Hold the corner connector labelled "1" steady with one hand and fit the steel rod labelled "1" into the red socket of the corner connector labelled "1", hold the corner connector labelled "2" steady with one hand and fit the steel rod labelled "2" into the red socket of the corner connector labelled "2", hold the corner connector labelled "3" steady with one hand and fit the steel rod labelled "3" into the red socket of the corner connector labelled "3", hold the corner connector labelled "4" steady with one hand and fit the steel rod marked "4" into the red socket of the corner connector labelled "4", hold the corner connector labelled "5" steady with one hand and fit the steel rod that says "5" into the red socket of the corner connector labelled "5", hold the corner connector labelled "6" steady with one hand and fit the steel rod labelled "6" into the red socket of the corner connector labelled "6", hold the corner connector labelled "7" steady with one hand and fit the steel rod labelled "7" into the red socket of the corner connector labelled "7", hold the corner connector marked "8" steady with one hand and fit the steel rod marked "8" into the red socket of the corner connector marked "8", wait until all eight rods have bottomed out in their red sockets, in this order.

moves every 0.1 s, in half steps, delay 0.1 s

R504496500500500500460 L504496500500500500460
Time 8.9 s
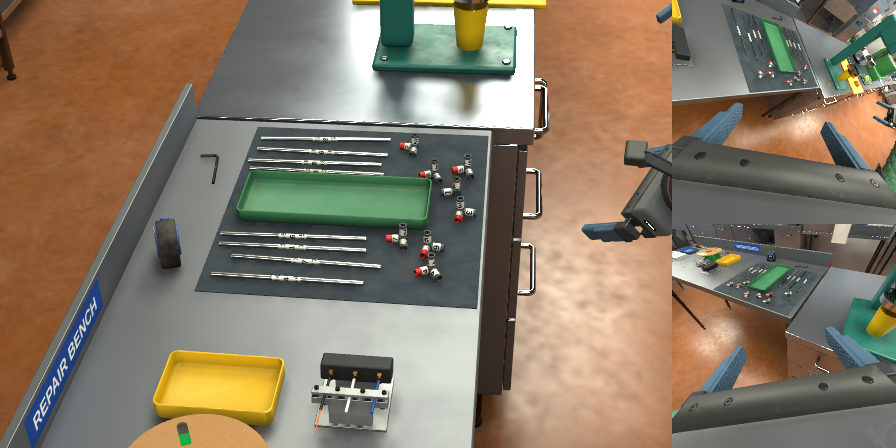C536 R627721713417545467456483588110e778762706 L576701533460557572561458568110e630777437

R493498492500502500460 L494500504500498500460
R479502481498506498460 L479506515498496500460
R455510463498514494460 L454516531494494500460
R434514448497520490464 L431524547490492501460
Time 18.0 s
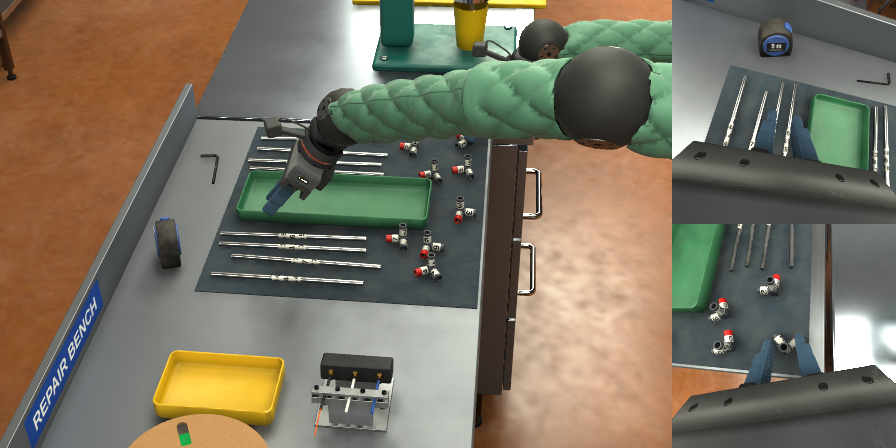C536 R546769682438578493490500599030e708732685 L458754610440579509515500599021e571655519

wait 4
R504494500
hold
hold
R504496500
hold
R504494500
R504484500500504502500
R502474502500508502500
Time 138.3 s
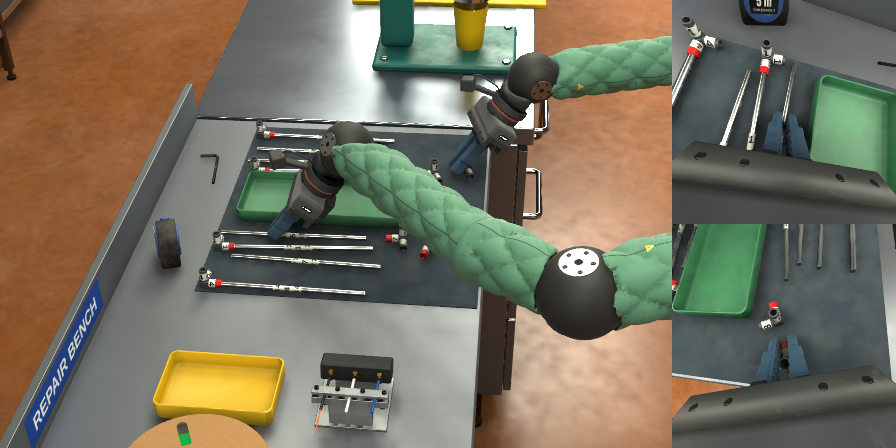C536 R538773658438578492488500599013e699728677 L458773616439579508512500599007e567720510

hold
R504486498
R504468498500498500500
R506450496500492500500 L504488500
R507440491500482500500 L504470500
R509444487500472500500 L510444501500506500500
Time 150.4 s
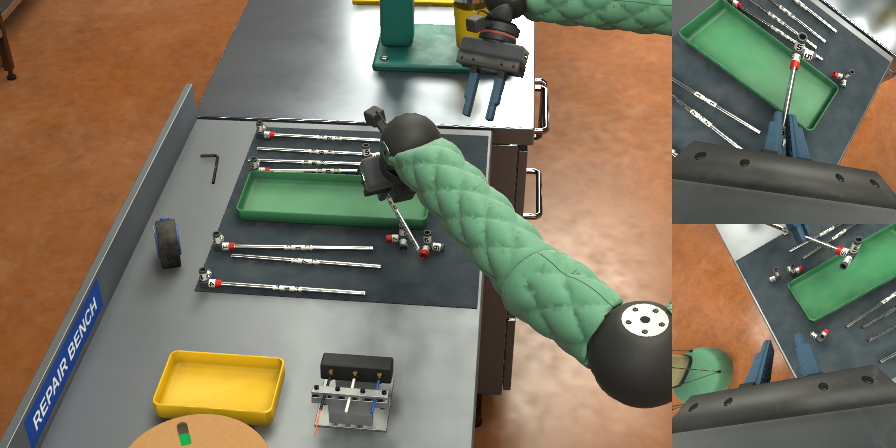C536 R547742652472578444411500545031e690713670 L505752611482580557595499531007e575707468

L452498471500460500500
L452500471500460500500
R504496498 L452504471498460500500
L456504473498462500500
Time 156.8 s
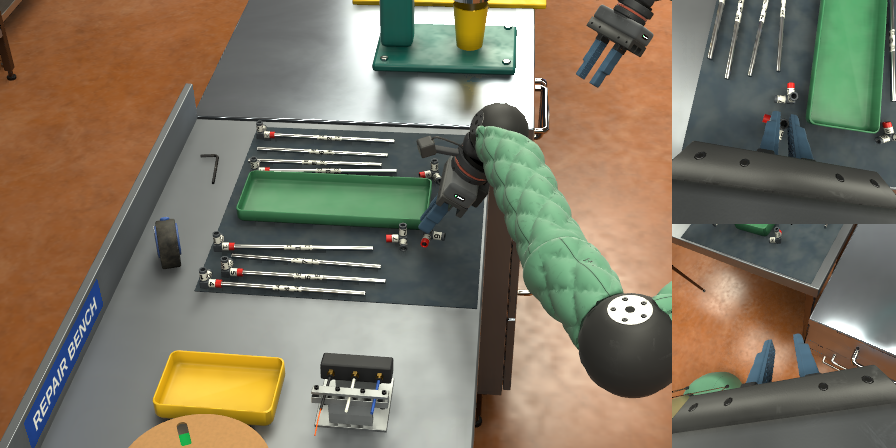C536 R603748691445578470451500587028e758730715 L522760608450586512523500597012e572711478

L535468598500530500500e479514580
L537480612500532500500
L540484616502534502500
L541490612502534502500
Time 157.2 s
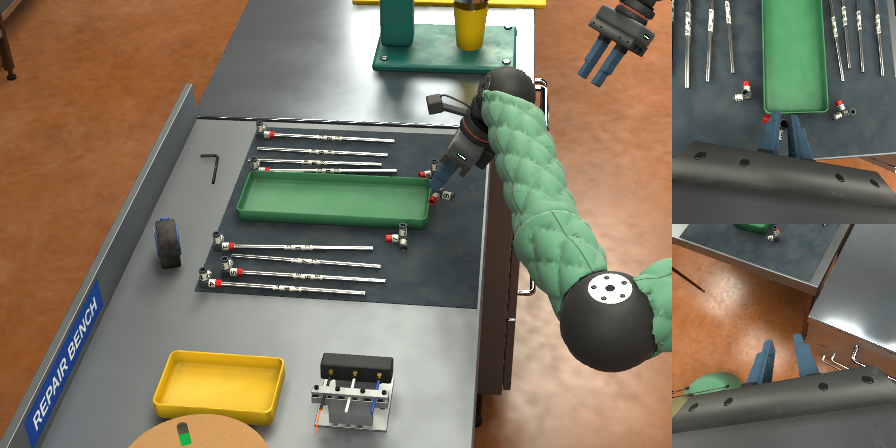C536 R603749691445578469451500587028e758731715 L528755628454586521542500591012e569714493

L543492611502536500500
L541498612502534500500
L539502612502534500500
L541508612500534500500e498522598
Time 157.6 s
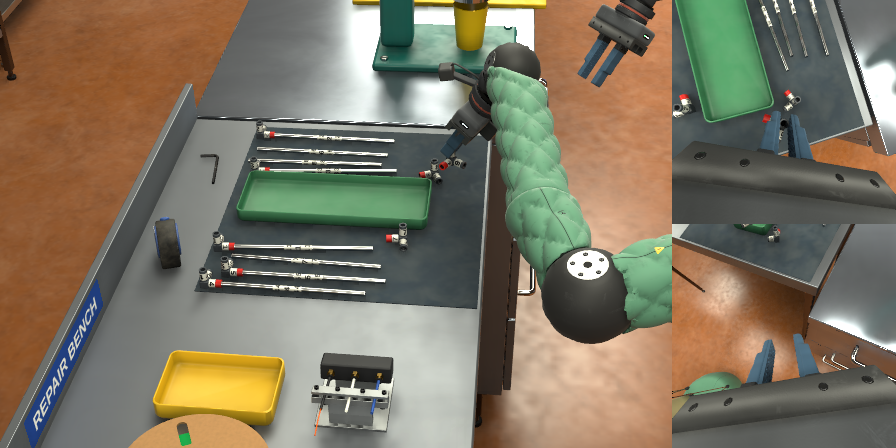C536 R603749691445578469451500587028e758731715 L536755652460586533563500577012e567718510

L539510608500534502500e501516600
L536516594502528502500
L531528576502524500500
L519538545502516500500
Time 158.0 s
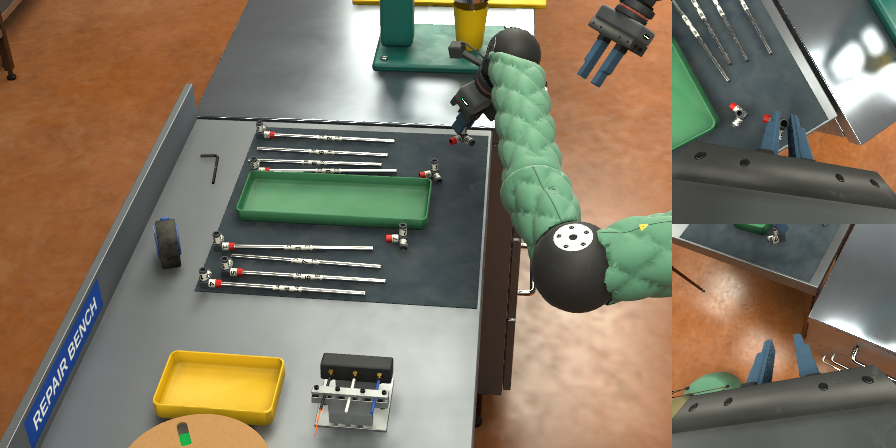C536 R603749691445578469451500587028e758730715 L543758673468586541579500562012e567721525

L511544521500508500500
L504540504
L504528500
L504514500
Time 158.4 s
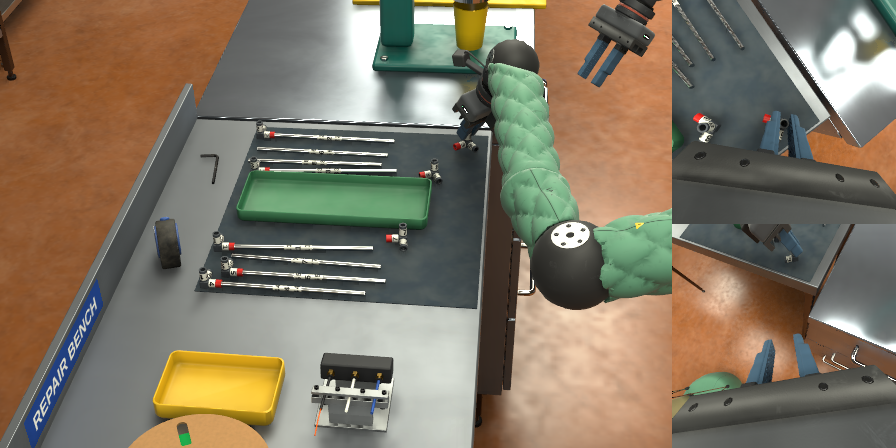C536 R603749691445578469451500587028e758730715 L545767677471586542582500557012e568725527

L504504500
hold
L502498500500500500518
hold
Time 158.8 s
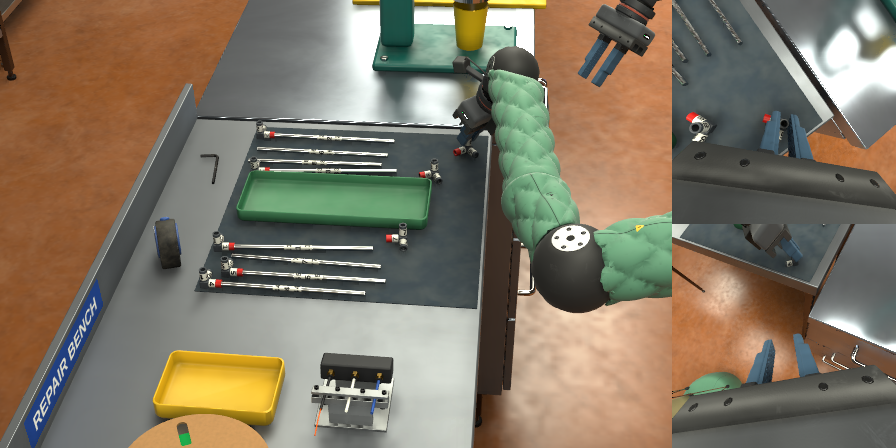C536 R603749691445578469451500587028e758730715 L545769677471586543582500557012e568725527

hold
hold
hold
hold
R486496495 L498478498500498502500
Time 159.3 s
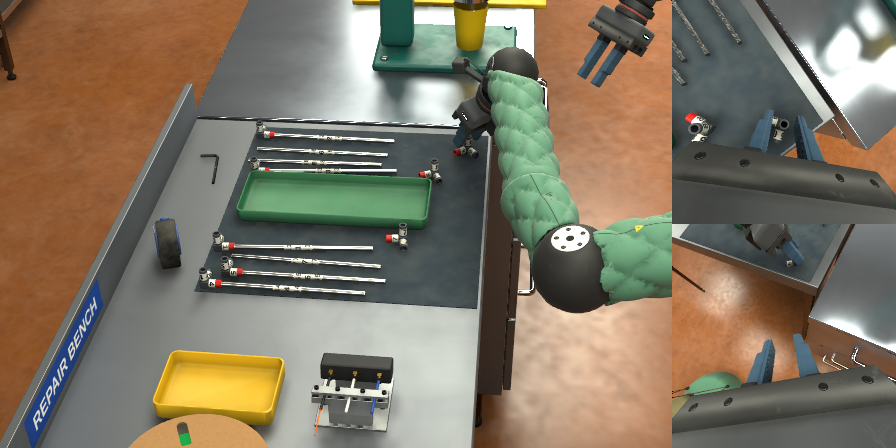C536 R603749691445578469451500587028e758730715 L545769677471586543582500557030e568725527

R463498488 L488460499500496502494
R434502476 L462444501502488502500
R414506472 L436442502502480502500
R400508469 L412448506502474504500
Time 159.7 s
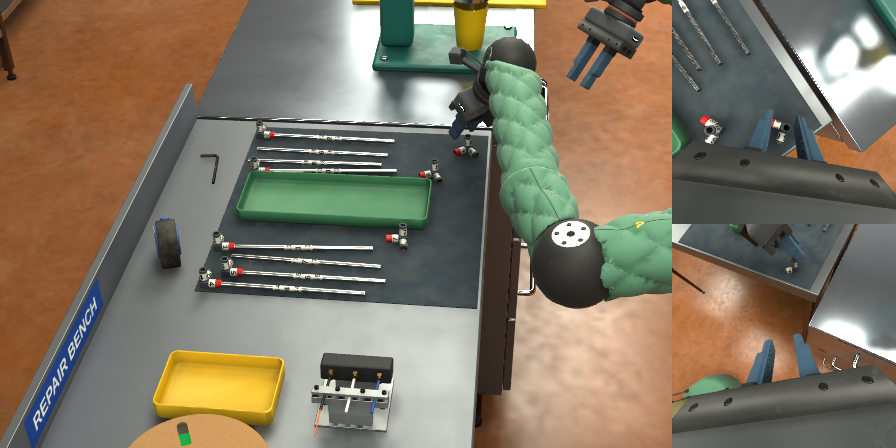C536 R593749688445578469451500587028e745730711 L540761677467585541578500562024e568722529

R396510469 L398458507502468506500
R400514469 L392472503503466508500e504488556
R398516467 L388478503505464508500
R400518467 L386490503505464508500
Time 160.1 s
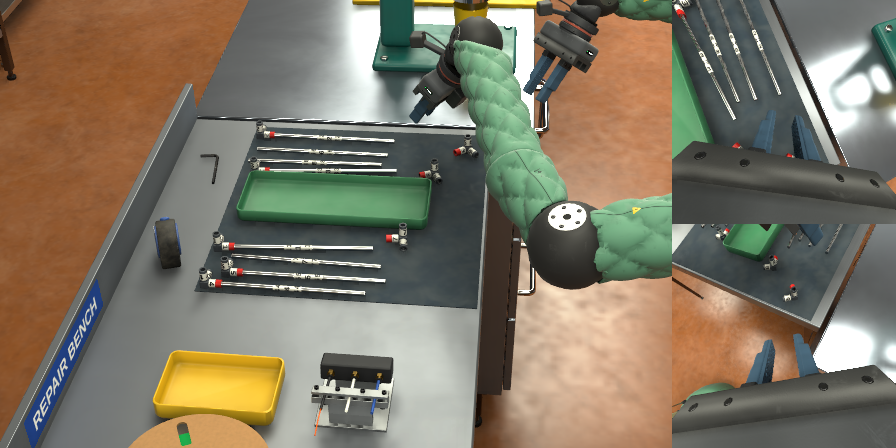C536 R571753682446578469451501587028e725728700 L518755679456583534563501578024e568719537

R402520468 L390500503505466508500
R402524468 L388508503503464510500
R406524470 L388516503503464510500
R428520477 L392522503503466508500
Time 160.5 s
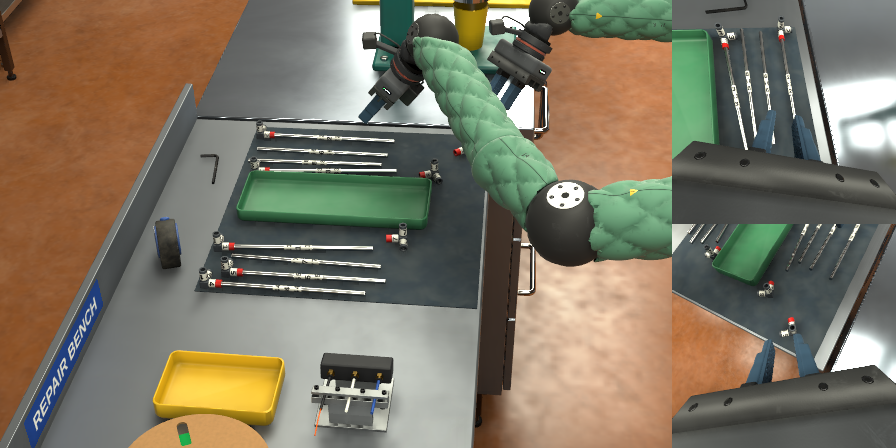C536 R550758675446578469451501587028e705725684 L494756680445580524541501591024e570718549

R453512483 L396522501505466508500
R480504493 L412520502503470508500
L436516500502478506500
L464508500500486506500
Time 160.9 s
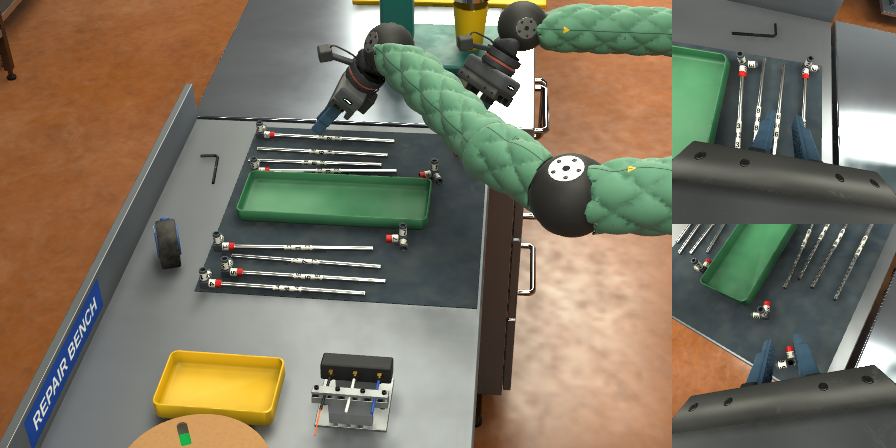C536 R541761672445578469451500587028e698724678 L473761680438578513521501598024e575717565

L486500497
L500496498
R502496498
hold
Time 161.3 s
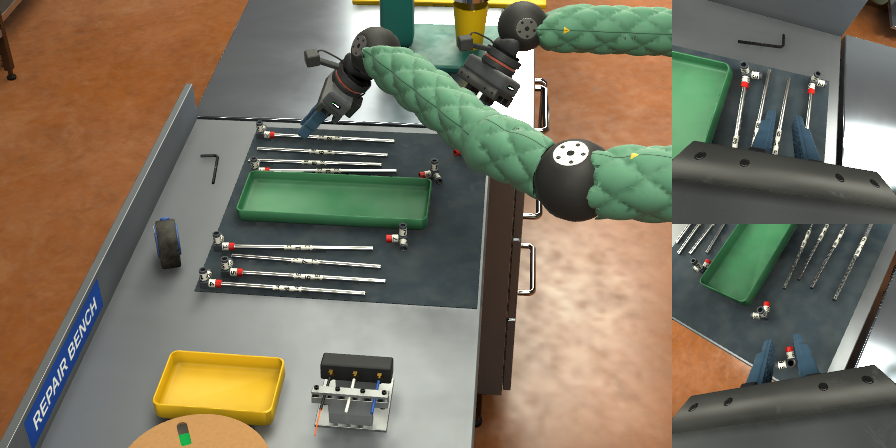C536 R541761672445578469451500587028e698724678 L470762680436576510517501599024e576717567

hold
hold
hold
R504512502 L504512500502500500500
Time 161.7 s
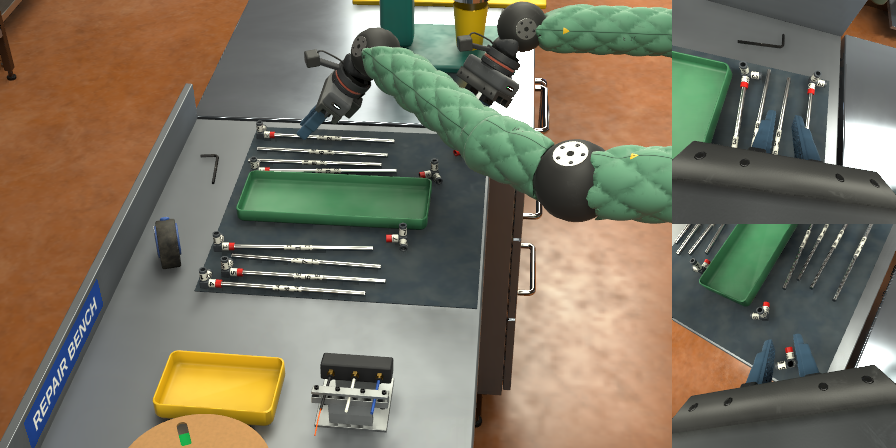C536 R540761672445578469451500587028e698724678 L470763680436576510517501599024e576717568

R504532504 L504532500
R504548504 L504548500502500498500
R504548502 L504544500
R506530500 L504530500
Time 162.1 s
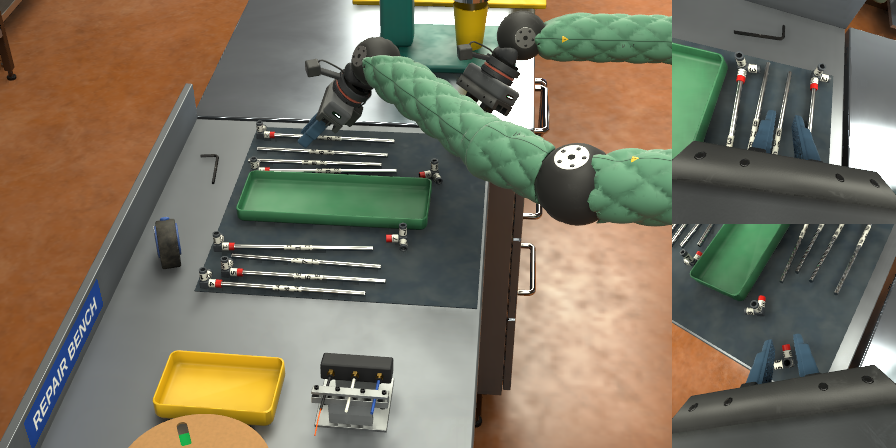C536 R541769673445578469451500587028e698728676 L470770681437577511517499599024e577721569

R506510498 L506508500
L506496498
R504498498
R502496500500500500473
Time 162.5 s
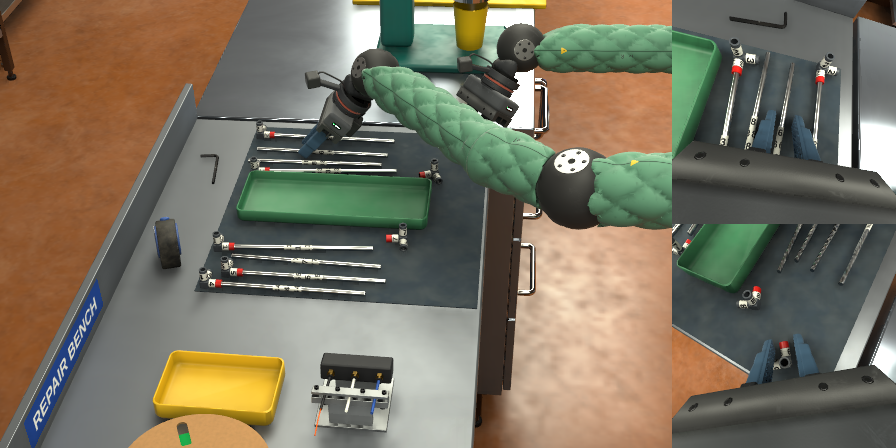C536 R541772673445578469451500587028e699729676 L470773681437577511517499599024e577722569

hold
hold
hold
hold
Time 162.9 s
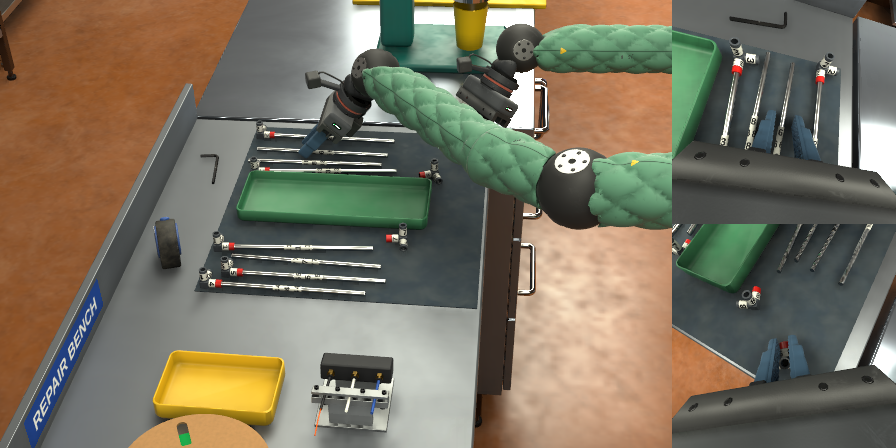C536 R541772673445578469451500587013e698729676 L470773681437577511517500599024e577722569

hold
L504496498500500500476
hold
hold
hold
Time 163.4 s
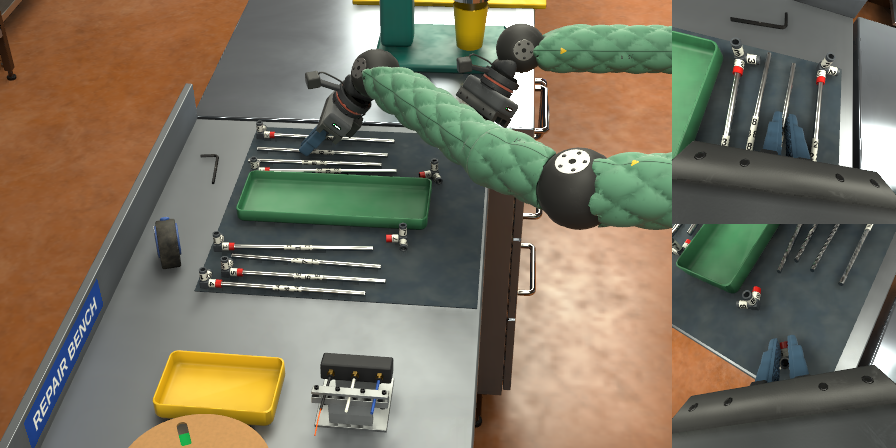C536 R541772673445578469451500587013e698729676 L470773680437577511517500599007e577722569

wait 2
R506492500
R506476498
R504456496500498500500 L504494502
R505432484500490500500 L504478500
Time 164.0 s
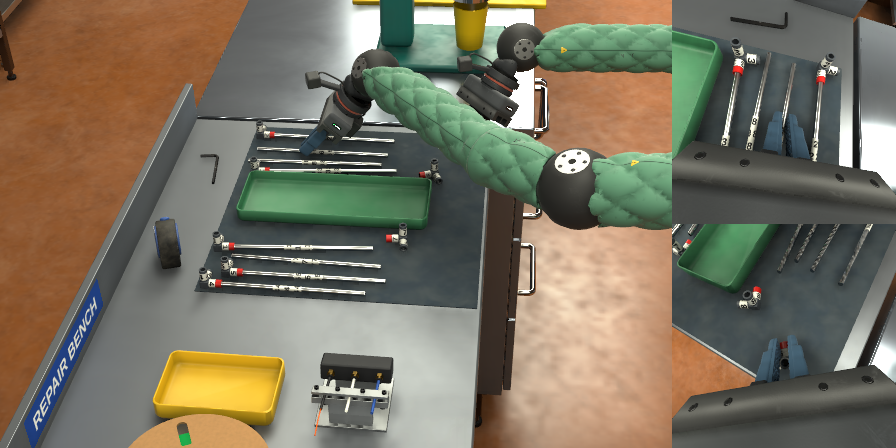C536 R541770673445578469451500587013e698727677 L470773680437577511517500599007e577722569

R508422469500480500500 L506456498500502500500
R511428455500472500500 L513432487500510500500
R514446445500464500500 L523422478502518500500
R514464439500460500500 L530436466502528500500
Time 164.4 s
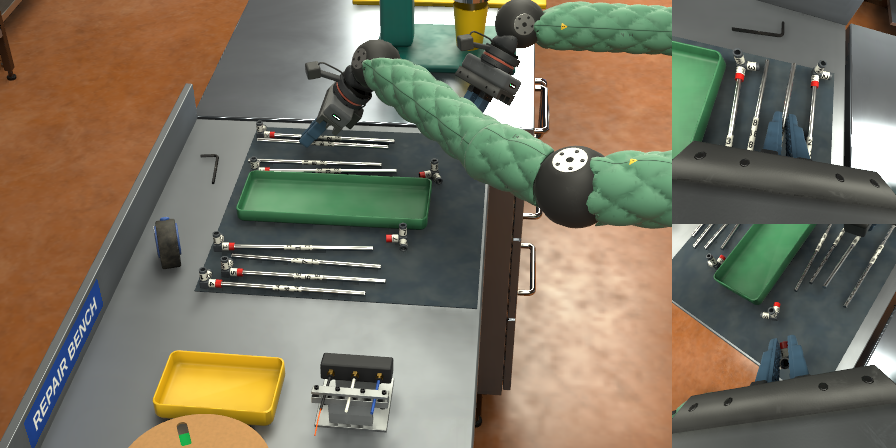C536 R542757666451578461438500579013e696721676 L471765679437577513521500598007e574719561

R514474439498460500500 L539456459500536500500
R514486441498460500500 L543474455500540500500
R514492445500462500500 L545478457500540498500
R515492453500468500500 L545478459500540498500
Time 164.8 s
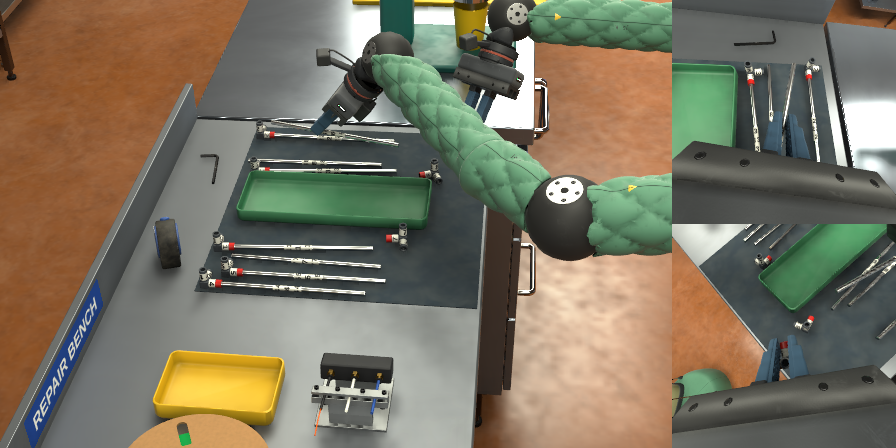C536 R544753654464578448418500558013e691719669 L479757671442576529544500590007e568719539

R514492463500476500500 L545478459500540500500
R511494479500484500500 L547478457500540500500
L547482455500540498500
L547484455500540498500
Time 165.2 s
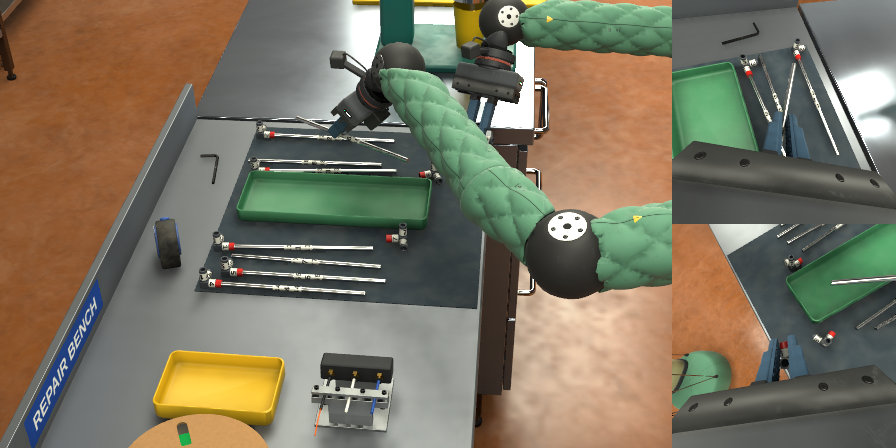C536 R545753647472578443410500544013e688718666 L488753663452577543567500574007e567718521

R504498500 L547484455502542500500
L549486453500542500500e502498442
L549488453500542500500e503496448
L549488453500540498500
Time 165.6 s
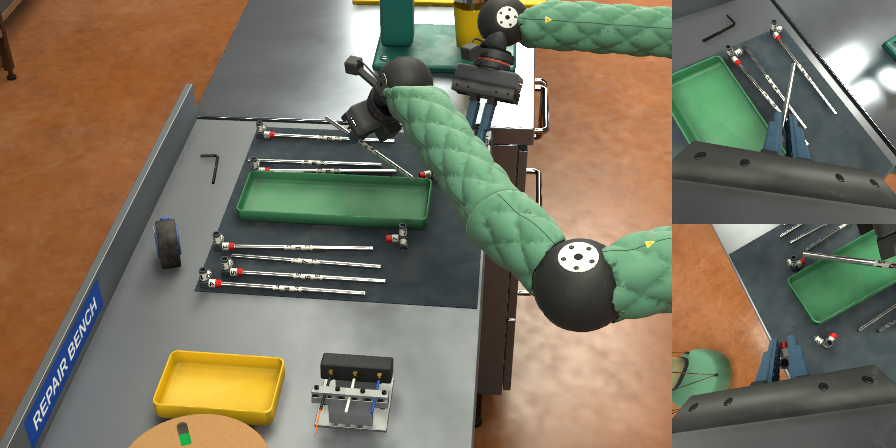C536 R545753647472578443410500544013e688719666 L497751653467577555585500552007e567716505

L549492453500540498500
L547492453500540500500
L547494453500540500500
L549496451500542500500
